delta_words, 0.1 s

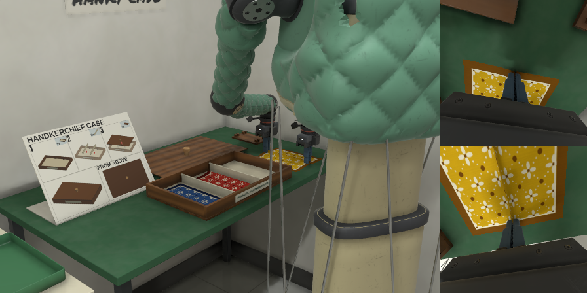R 360 706 1926, 0 100 0, 66 0 75, 2. L 202 706 2067, 0 100 0, 66 0 75, 2. Base. Camera 726, 0 32 95, 100 1 0

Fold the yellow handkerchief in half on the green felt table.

R up 30 close 2 L up 30 away 1 tipaway 0 close 2 B500500500
